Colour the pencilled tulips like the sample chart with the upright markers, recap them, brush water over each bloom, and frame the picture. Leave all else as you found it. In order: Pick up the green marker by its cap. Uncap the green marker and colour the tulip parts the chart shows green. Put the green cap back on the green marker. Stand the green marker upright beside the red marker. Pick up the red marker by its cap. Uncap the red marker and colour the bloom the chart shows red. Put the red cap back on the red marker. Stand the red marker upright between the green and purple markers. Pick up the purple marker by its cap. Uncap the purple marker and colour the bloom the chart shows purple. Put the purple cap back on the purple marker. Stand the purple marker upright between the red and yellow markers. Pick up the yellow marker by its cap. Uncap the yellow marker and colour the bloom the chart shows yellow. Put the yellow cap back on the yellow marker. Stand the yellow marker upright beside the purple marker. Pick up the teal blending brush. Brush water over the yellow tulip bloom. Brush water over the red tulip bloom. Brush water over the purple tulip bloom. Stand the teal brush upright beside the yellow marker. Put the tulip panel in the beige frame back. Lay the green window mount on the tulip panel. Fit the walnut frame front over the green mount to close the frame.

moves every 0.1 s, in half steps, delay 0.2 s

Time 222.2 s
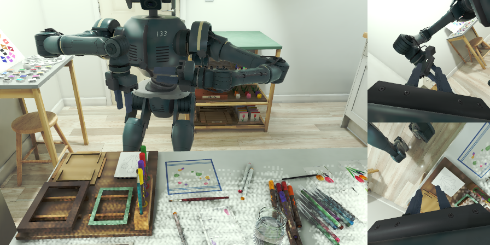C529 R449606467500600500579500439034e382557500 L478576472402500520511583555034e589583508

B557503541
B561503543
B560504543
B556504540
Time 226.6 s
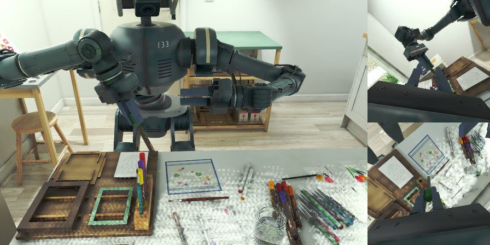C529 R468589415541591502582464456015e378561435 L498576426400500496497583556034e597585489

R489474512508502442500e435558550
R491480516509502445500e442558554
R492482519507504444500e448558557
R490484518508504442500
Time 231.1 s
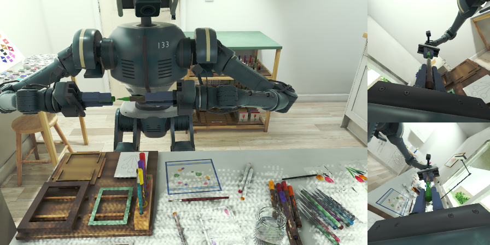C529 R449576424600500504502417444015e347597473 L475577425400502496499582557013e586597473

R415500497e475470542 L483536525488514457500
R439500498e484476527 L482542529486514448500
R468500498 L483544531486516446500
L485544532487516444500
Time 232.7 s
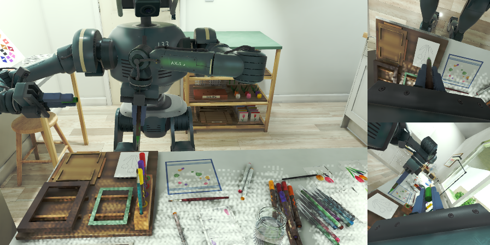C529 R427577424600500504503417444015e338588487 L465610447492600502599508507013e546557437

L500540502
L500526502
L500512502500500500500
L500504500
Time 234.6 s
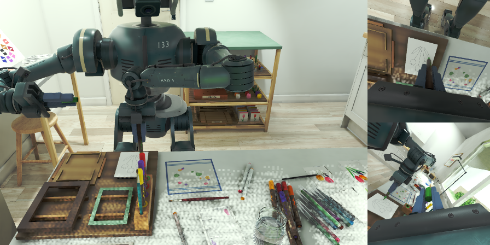C529 R427577424600500504503417444015e338588487 L465625448500600500600500504013e538562434

L491504516
L489504516
L487504514
L487504514
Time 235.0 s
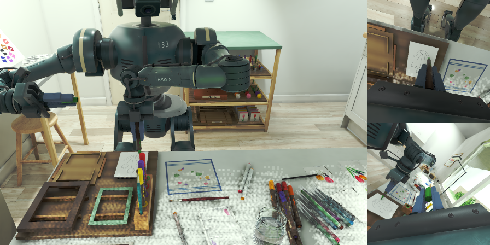C529 R427577424600500504503417444015e338588487 L463625451501600499600499504013e536562434

L487504512
L485504511
L487504512
L490504508
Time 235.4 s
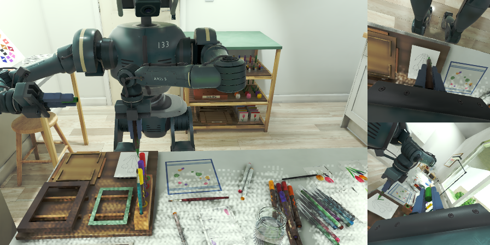C529 R427577424600500504503417444015e338588487 L460625453501600500600499504013e532562433

L498504502
L503504496
L508504491
L511504486
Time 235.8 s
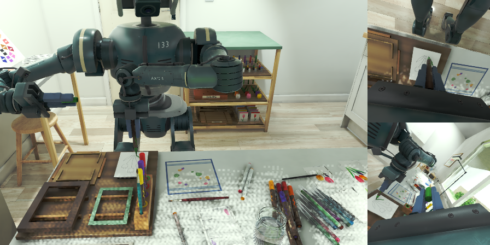C529 R427577424600500504503417444015e338588487 L459625454500600500600500504013e530562433

L514504482
L514504482
L514504482
L516504483
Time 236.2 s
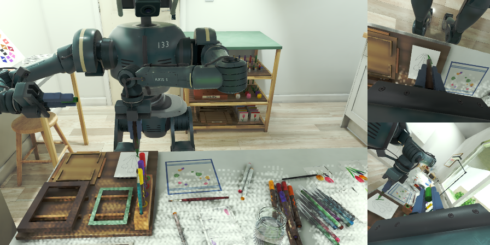C529 R427577424600500504503417444015e338588487 L461625452499600501600501504013e533563434

L515504485
L513504484
L511504486
L507504487
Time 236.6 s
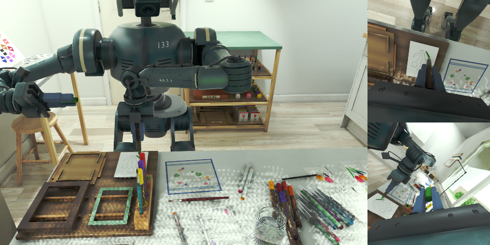C529 R427577424600500504503417444015e338588487 L463625450499600501600501504013e537563434

L501504496
L495502503
L490502508
L487504512
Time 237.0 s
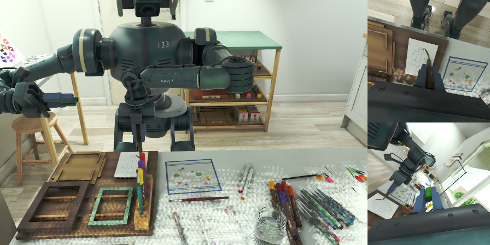C529 R427577424600500504503417444015e338588487 L464625448500600501600500504013e538563434

L487504512
L487504514
L487504516
L487504516
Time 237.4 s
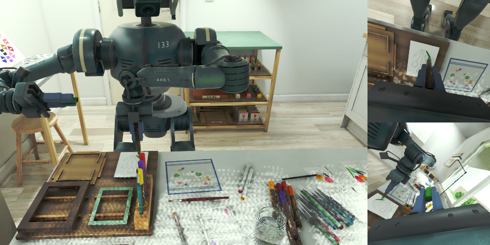C529 R427577424600500504503417444015e338588487 L462625450501600499600499504013e535562434

L489504516
L490504518
L491504515e488498500
L494502509e492494500
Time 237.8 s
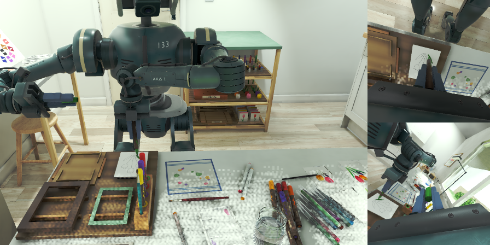C529 R427577424600500504503417444015e338588487 L460625453501600499600499504013e532563433

L497498504
L500492500
hold
hold
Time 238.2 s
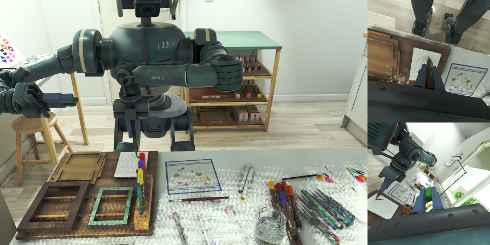C529 R427577424600500504503417444015e338588487 L459625455500600500600500504013e530562433

hold
L496498501
L491500502
L491502502
L496504501
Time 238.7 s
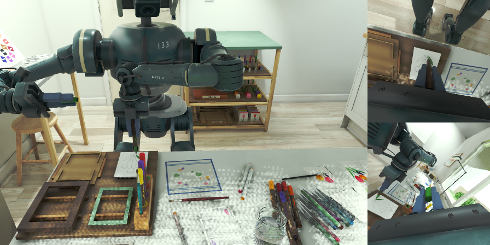C529 R427577424600500504503417444015e338588487 L459624455500600500600500504013e530561433

L500506502
L500508500
L502506492
L505504485
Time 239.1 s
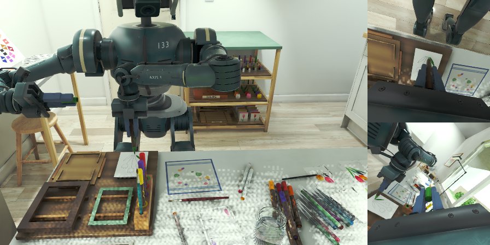C529 R427577424600500504503417444015e338588487 L458625455500600500600500504013e529562433

L506504483
L506504483
L506504481
L508504481
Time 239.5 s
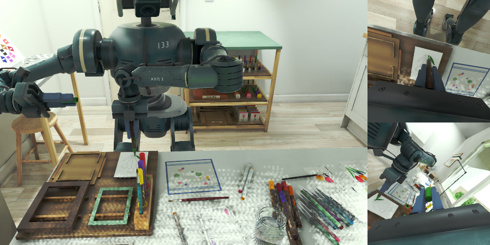C529 R427577424600500504503417444015e338588487 L458625453500600501600500504013e531562433

L508504481
L508504481
L507504483
L507504483
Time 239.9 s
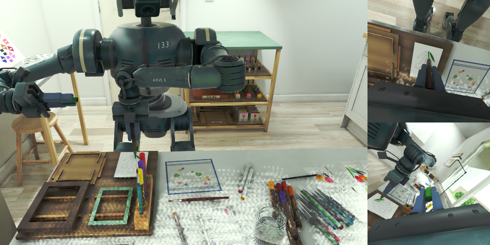C529 R427577424600500504503417444015e338588487 L459625450500600501600500504013e533562433

L507504483
L507504483
L508504481
L510504482
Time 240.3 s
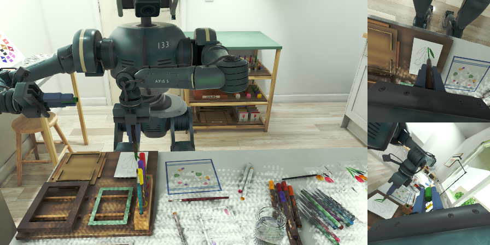C529 R427577424600500504503417444015e338588487 L461625446500600501600500504013e535562434

L507504487
L506502491
L503498495
L500492500
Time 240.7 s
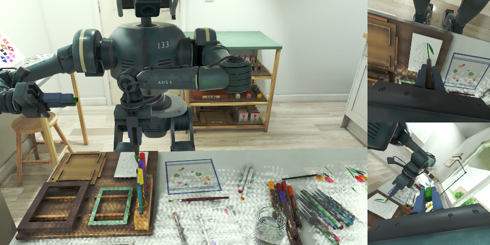C529 R427577424600500504503417444015e338588487 L462625443500600501600500504013e537563434

hold
hold
L500498500
hold
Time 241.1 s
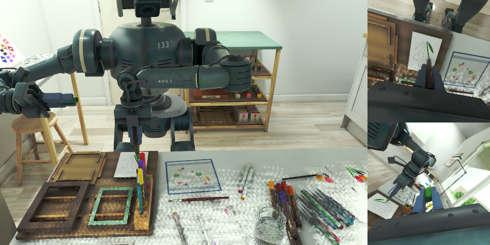C529 R427577424600500504503417444015e338588487 L462624443500600500600500504013e537562434

hold
hold
L490500488
L480500476
L478500475
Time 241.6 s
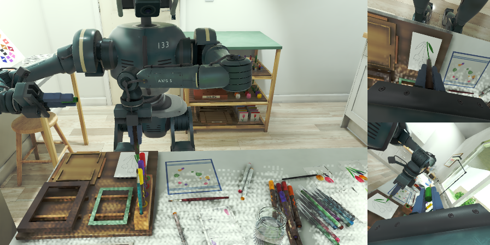C529 R427577424600500504503417444015e338588487 L462624443500600500600500504013e537562434

L484500480
L489502485
L494504491
L496508497
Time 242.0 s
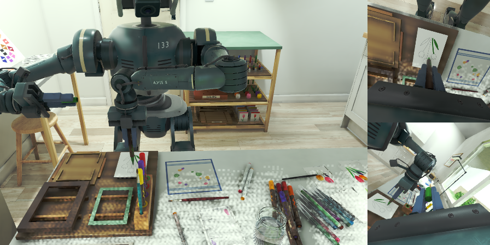C529 R427577424600500504503417444015e338588487 L459624438500600500600500504013e533562434

L498508500
L499506506
L499502514
L498502520
